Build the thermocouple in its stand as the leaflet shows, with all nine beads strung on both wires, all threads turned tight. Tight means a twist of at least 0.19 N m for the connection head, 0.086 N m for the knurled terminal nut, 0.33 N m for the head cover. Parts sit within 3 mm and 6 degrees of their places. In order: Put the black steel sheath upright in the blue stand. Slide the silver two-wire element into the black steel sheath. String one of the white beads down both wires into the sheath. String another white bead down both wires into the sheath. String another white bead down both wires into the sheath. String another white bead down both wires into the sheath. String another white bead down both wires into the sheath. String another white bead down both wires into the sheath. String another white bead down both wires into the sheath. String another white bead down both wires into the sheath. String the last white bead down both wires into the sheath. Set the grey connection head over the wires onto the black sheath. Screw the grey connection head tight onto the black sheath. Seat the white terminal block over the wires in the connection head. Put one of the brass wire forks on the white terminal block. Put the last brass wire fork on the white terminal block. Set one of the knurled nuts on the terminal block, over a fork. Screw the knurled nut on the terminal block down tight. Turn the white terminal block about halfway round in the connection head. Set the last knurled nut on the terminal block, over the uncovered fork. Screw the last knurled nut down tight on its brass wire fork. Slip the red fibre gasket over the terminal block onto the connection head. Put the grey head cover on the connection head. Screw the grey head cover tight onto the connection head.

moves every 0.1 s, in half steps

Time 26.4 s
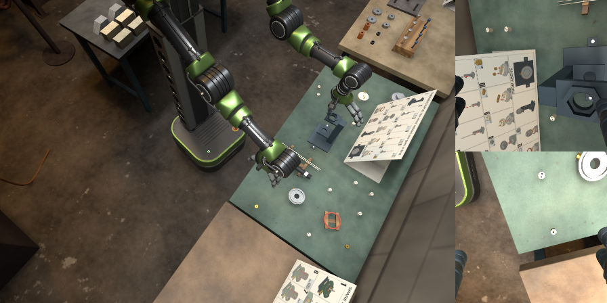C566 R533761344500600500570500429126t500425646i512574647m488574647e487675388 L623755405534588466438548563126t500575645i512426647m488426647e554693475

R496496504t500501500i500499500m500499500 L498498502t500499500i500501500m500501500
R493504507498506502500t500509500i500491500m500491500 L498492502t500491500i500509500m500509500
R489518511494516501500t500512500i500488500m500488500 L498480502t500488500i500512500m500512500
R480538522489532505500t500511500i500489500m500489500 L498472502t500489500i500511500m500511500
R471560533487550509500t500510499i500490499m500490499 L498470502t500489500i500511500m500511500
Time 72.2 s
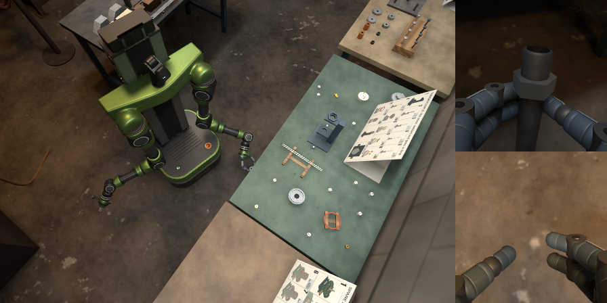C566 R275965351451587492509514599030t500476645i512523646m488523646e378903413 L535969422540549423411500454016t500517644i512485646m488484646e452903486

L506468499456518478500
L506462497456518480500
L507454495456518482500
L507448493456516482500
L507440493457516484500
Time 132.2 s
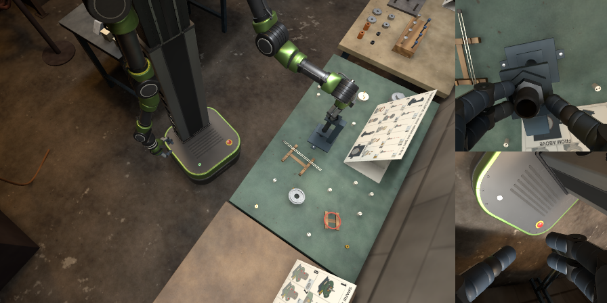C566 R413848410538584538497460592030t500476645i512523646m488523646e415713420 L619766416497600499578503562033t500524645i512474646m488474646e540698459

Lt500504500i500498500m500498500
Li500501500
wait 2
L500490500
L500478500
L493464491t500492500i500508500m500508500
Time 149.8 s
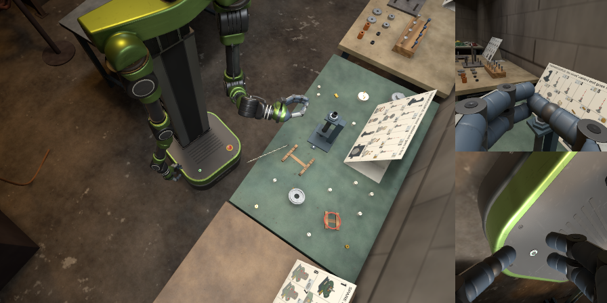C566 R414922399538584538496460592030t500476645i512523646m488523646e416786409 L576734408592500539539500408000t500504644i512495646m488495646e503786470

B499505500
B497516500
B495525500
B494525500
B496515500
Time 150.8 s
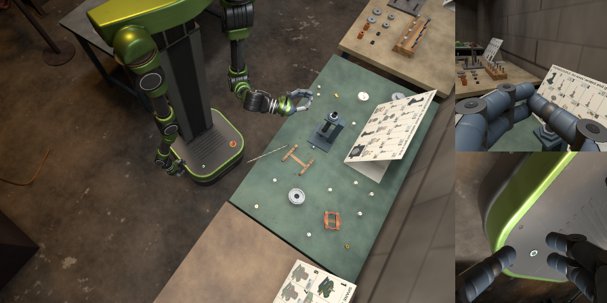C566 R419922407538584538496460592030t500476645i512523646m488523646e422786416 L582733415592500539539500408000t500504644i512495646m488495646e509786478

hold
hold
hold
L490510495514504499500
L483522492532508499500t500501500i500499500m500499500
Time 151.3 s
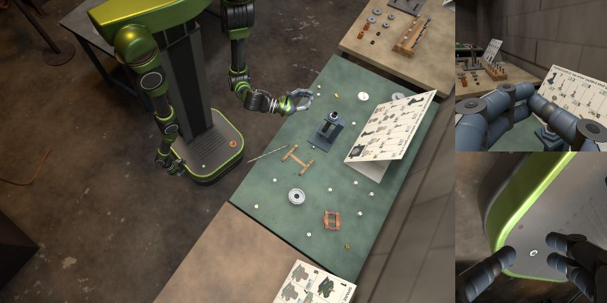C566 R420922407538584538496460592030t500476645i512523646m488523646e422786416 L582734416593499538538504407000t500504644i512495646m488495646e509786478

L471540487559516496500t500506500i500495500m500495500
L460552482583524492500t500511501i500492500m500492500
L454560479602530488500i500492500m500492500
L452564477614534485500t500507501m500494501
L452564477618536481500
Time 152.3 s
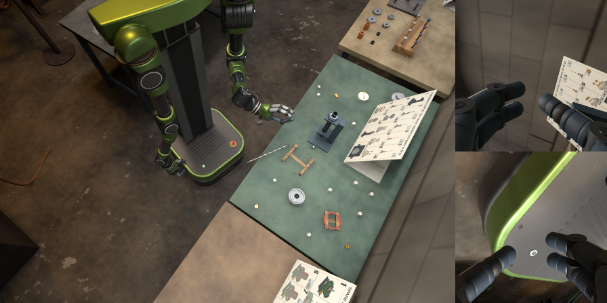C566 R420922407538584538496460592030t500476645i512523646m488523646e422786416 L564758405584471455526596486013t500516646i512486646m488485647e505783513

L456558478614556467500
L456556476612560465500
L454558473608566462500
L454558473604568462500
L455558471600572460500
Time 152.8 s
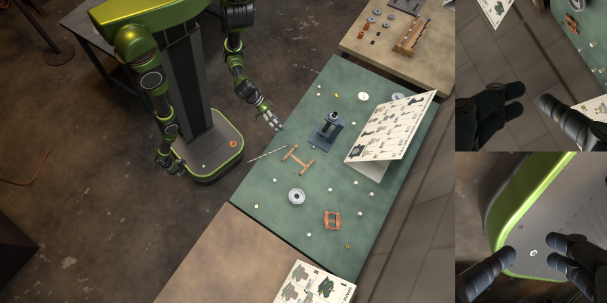C566 R420922407538584538496460592030t500476645i512523646m488523646e422786416 L554770399549507413556574538013t500516646i512486646m488485647e501780521

L455558471597576457500
L455558469593582457500
L457558468589586454500
L457556468585590452500
L457556468581594452500
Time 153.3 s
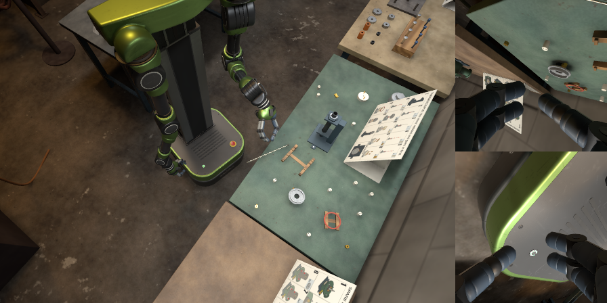C566 R420922407538584538496460592030t500476645i512523646m488523646e422786416 L545782392510551415591530529013t500516646i512486646m488485647e501784510

L455556465575598449500
L455558465571600449500
L453558465567602450500
L453558463565604450500
L449560463561606452500
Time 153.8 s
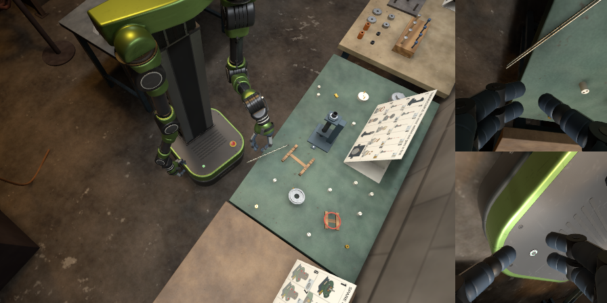C566 R420922407538584538496460592030t500476645i512523646m488523646e422786416 L533797385487591459590494457013t500516646i512486646m488485647e506786492

L448564461559606453500
L449564463552600459500
L453562467545588466500
L466554479532562477500
L481542488519536488500
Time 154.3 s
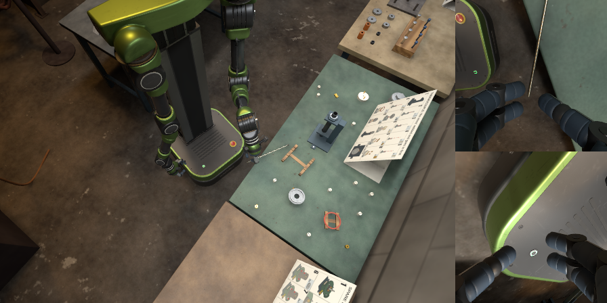C566 R420922407538584538496460592030t500476645i512523646m488523646e422786416 L525809379498600496549498413013t500516646i512486646m488485647e508786477

L492528497509516495500
L498516500
hold
L498502502500502500500
hold
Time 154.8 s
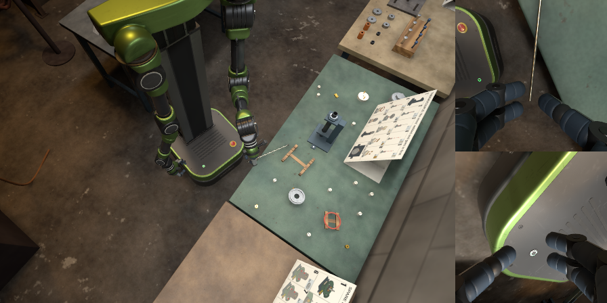C566 R420922407538584538496460592030t500476645i512523646m488523646e422786416 L524813379500600500542500409013t500516646i512486646m488485647e508786475

hold
L500498502
hold
L502504502
L502514502498498500500
L502524504
L502530504
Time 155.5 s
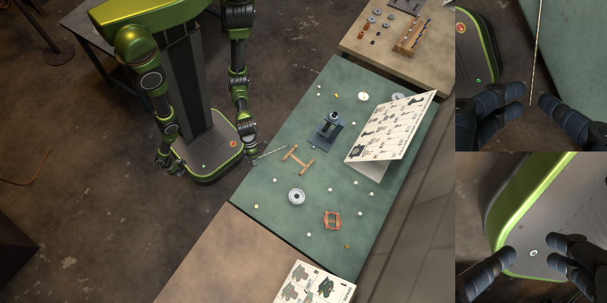C566 R420922407538584538496460592030t500476645i512523646m488523646e422786416 L524816379500600500542500409013t500516646i512486646m488485647e508786476

L500530504
L500528502
L500522502
hold
hold
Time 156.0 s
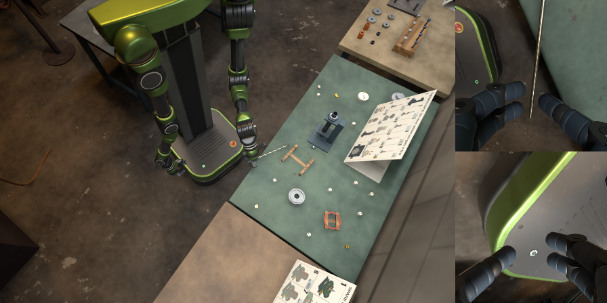C566 R420922407538584538496460592030t500476645i512523646m488523646e422786416 L524821379500600500542500409013t500516646i512486646m488485647e508786478

hold
Lt500495500i500503500m500505500
Li500504500
Lt500495500m500506500
Lt500495500i500504501m500506500
Lt500495500i500504501m500506500
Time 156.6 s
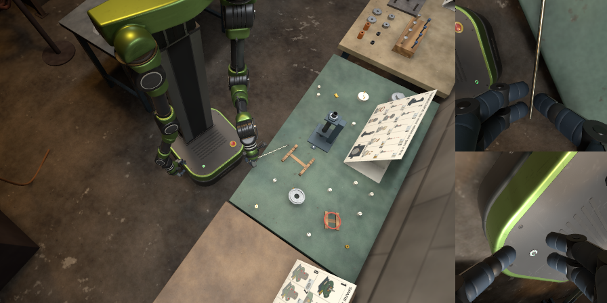C566 R420922407538584538496460592030t500476645i512523646m488523646e422786416 L524821379500600500542500409004t500511646i512489646m488490647e508786478

Lt500495500i500505500
Lt500498499i500501499m500502499
Lt500495497i500503498m500505497
Lt500491495i500505497m500508496
Lt500490495i500507497m500509496
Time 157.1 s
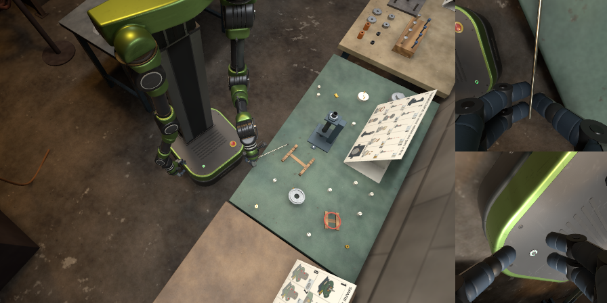C566 R420922407538584538496460592030t500476645i512523646m488523646e422786416 L524821379500600500542500409000t500508645i512492646m488493647e508786478

hold
hold
L502480502495500510500m500509496
L506458505490500519500
L509436507485500529500
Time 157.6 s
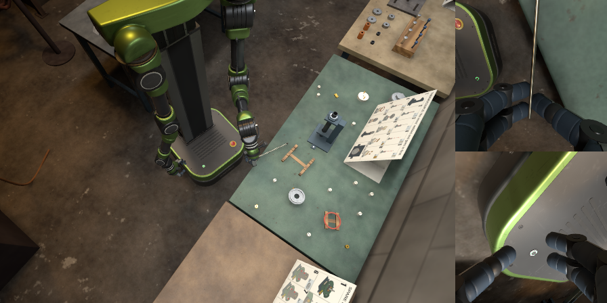C566 R420922407538584538496460592030t500476645i512523646m488523646e422786416 L524818379496600497543499410000t500507645i512492646m488493647e508786479

L513422509483502534500
L521412512480502540500
L529404515478500544500
L537404516477498546500
L545408514478496544500
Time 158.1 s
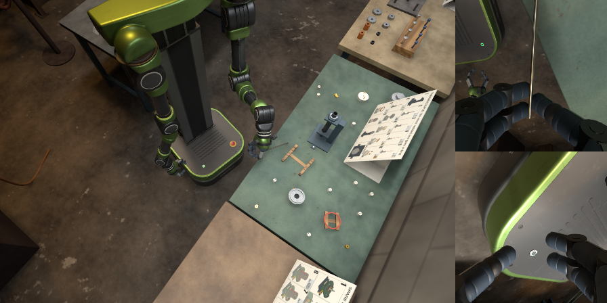C566 R420922407538584538496460592030t500476645i512523646m488523646e422786416 L528800381468593484543499410000t500507645i512492646m488493647e511786478

L553416509478490542500
L560424502478484542500
L567432494478474540500
L573438491478468538500
L577442495476464536500
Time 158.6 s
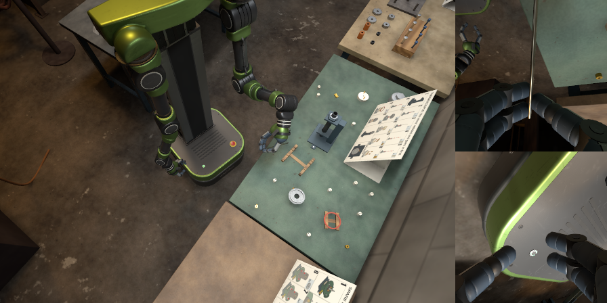C566 R420922407538584538496460592030t500476645i512523646m488523646e422786416 L540785380446576464555499416000t500507645i512492646m488493647e517785475

L578446502475462534500
L579448512473462532500
L578450522469462531500
L577454532467460529500
L574456541465460529500
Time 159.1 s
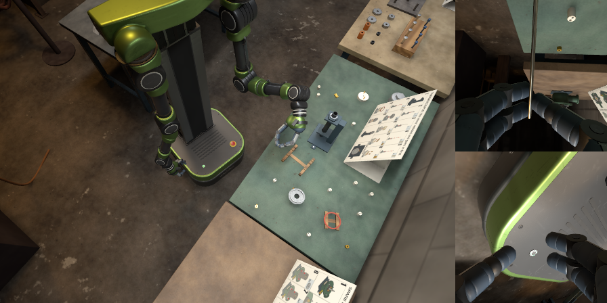C566 R420922407538584538496460592030t500476645i512523646m488523646e422786416 L557773381444552435576500434000t500507645i512492646m488493647e518785479

L569458551463460527500
L564462561461462524500
L557464570460462522500
L551468575458462520500
L542472580458462518500
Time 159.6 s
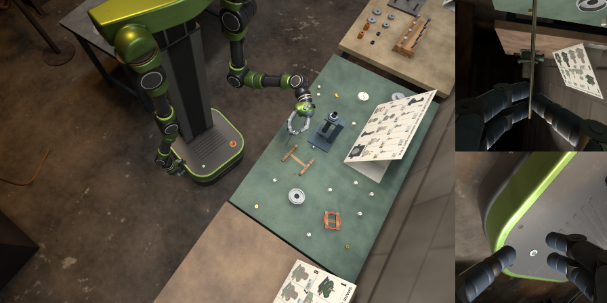C566 R420922407538584538496460592030t500476645i512523646m488523646e422786416 L571765393459522412591500458000t500507645i512492646m488493647e508786488

L534474580458464516500
L523474571465472513500
L513472553471480509500
L503470526486490503500
L498470502498500500500
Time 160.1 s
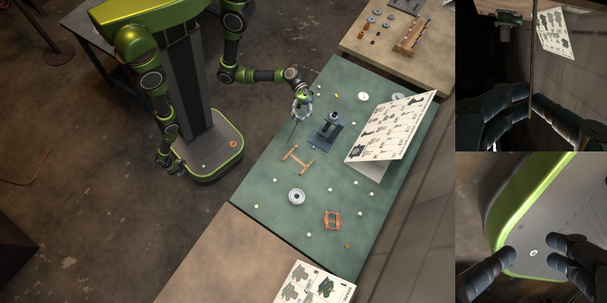C566 R420922407538584538496460592030t500476645i512523646m488523646e422786416 L576759406476498403597500476000t500507645i512492646m488493647e496786493

L503466494504502498500
L514460497
L527442507502496500500
L541424512500494500500
L549408517500492500500
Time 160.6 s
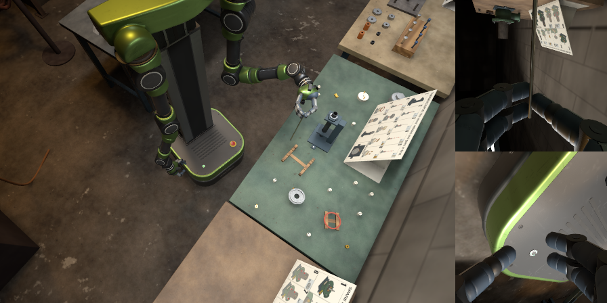C566 R420922407538584538496460592030t500476645i512523646m488523646e422786416 L580749406476500403597500476000t500507645i512492646m488493647e503786490

L555398517500492500500
L559394518500492500500
L559392518500492500500
L558392520500492500500
L558392520500492500500
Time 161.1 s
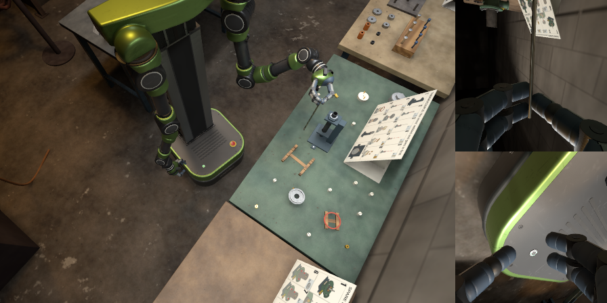C566 R420922407538584538496460592030t500476645i512523646m488523646e422786416 L592728409482500402598500482000t500507645i512492646m488493647e523785484

L560392520500494500500
L562394520500494500500t500493497m500510496
L566400523500492500500
L572408523500490500500
L574432525500490500500
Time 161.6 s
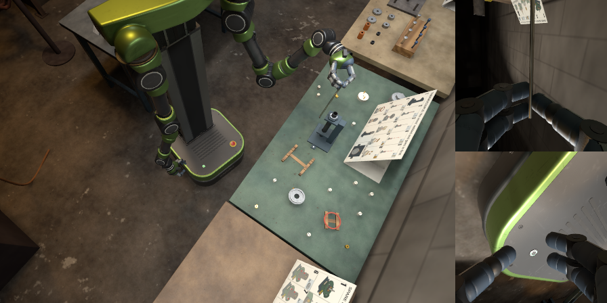C566 R420922407538584538496460592030t500476645i512523646m488523646e422786416 L605709413486500401599500486000t500508645i512492646m488494647e548777480

L572458523500490498500
L556488520500490498500
L535506511
L518512506
L506510503
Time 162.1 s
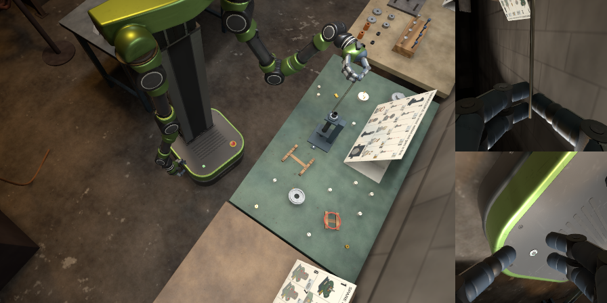C566 R420922407538584538496460592030t500476645i512523646m488523646e422786416 L617703416492500400600500492000t500508645i512492646m488494647e555773481

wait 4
L498498502
hold
L496498502
hold
hold
hold
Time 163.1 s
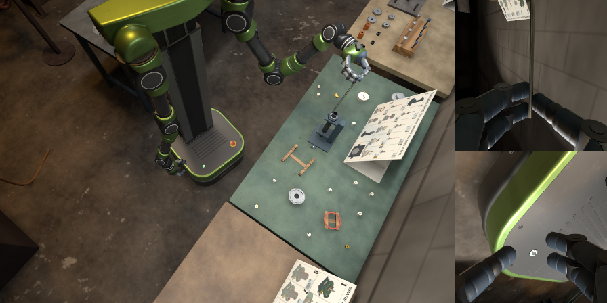C566 R420922407538584538496460592030t500476645i512523646m488523646e422786416 L618704416492500400600500492000t500508645i512492646m488494647e554773481

L502502502
L508506503
L514510503500500498500
L514510503
hold
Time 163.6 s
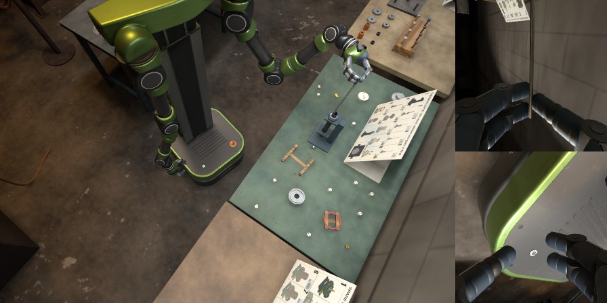C566 R420922407538584538496460592030t500476645i512523646m488523646e422786416 L620706417492500400600499492000t500508645i512492646m488494647e554773481

hold
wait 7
L496502500
L496508500500502498500
L496512500
L496512502
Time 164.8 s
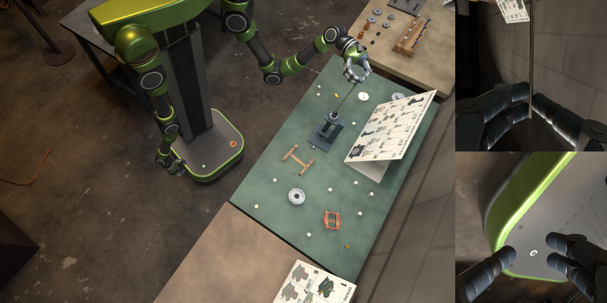C566 R420922407538584538496460592030t500476645i512523646m488523646e422786416 L620707417492500400600498492000t500508645i512492646m488494647e554774482

L496512502502500498500
L494512501
L494514499
L496516500
hold
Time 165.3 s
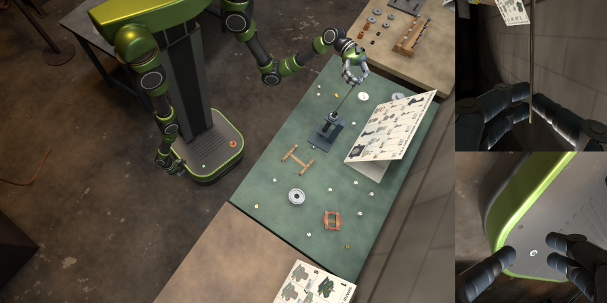C566 R420922407538584538496460592030t500476645i512523646m488523646e422786416 L620709417492501400600497492000t500508645i512492646m488494646e552775482

hold
L498502500500500498500
hold
hold
hold
L498518502
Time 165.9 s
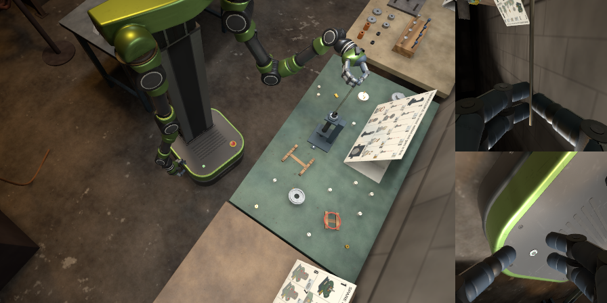C566 R420922407538584538496460592030t500476645i512523646m488523646e422786416 L620710416492501400600497492000t500508645i512492646m488494646e551775482

L498536502
L500560502
L500578502
L500590502
L500596500
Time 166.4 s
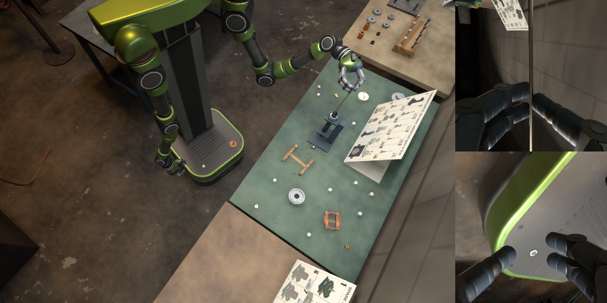C566 R420922407538584538496460592030t500476645i512523646m488523646e422786416 L620721417492501400600496492000t500508645i512492646m488495646e544779483

L500598500
L500598500
L500598502
L500598502
L500596502
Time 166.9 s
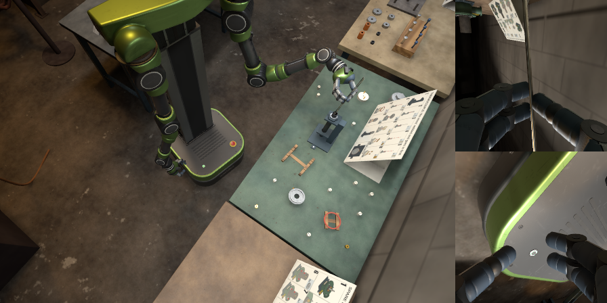C566 R420922407538584538496460592030t500476645i512523646m488523646e422786416 L620740417492501400600496492000t500508645i512492647m488496646e533783485

L498590500
L498576500
L498562500i500508497m500505497
L498548500
L498540500
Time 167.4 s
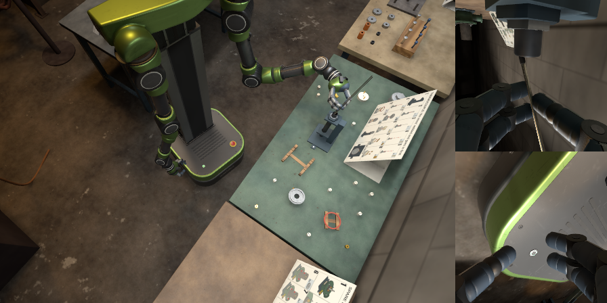C566 R420922407538584538496460592030t500476645i512523646m488523646e422786416 L620754417492501400600497492000t500509645i512490647m488497645e527784485

L500536500
L500532500i500510496m500502499
L500524498
hold
hold
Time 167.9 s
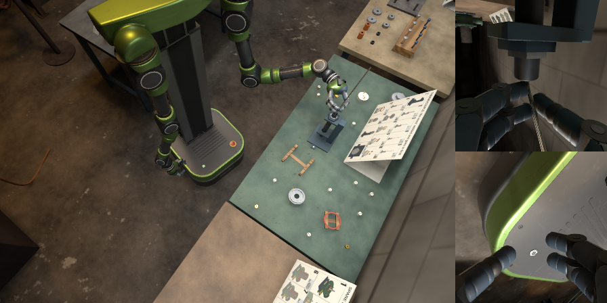C566 R420922407538584538496460592030t500476645i512523646m488523646e422786416 L620759417492501400600497492000t500508645i512490647m488496645e526784486

hold
hold
R479498492495492508500t500505500i500496500m500496500
R456496482491484513500
R439494470488476521500t500505500
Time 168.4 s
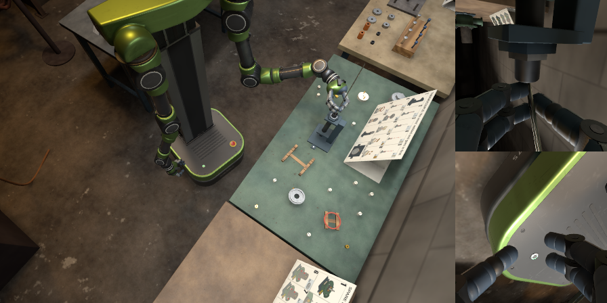C566 R417922406534586538494462592025t500479645i512521646m488521646e423786417 L620759417492501400600497492000t500507645i512490647m488496645e526784486

R433492463488474523500t500504500i500496500m500496500
R430488455487470527500t500501500i500501500m500501500
R429484449485468527500t500506498i500496499m500496499
R425478440483466530500t500501500i500498500m500498500
R422470432481464532500t500505498i500496499m500496499
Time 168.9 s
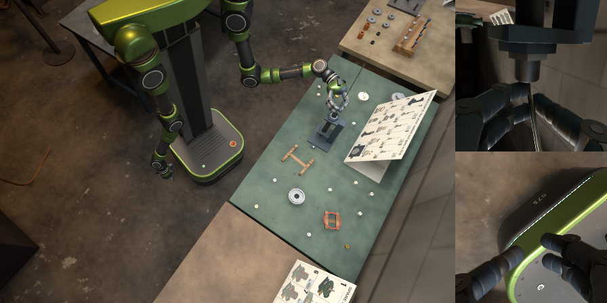C566 R402919397509594533480469593015t500485644i512517646m488517646e427786420 L620759417492501400600497492000t500507645i512490647m488496645e526784486

R423460420481460534500t500510496i500492498m500492498
R424450410478458536500t500501500i500500501m500500501
R426438398476454538500t500503500i500497500m500497500 Li500510495m500503499
R428426389474452540500t500492503i500503502m500503502
R436410377472450543500t500494502i500502501m500502501
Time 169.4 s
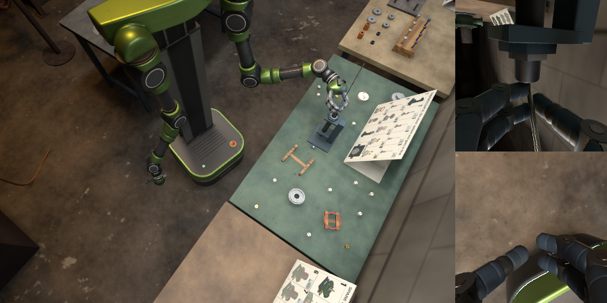C566 R385908377476596516459475588008t500488644i512513646m488513646e430786425 L620759417492501400600497492000t500507644i512490646m488495645e526785486

R445396366471448545500
R459382359469446547500 L500504498
R470370354469444547500
R488362358467444545500
R500356359467446545500
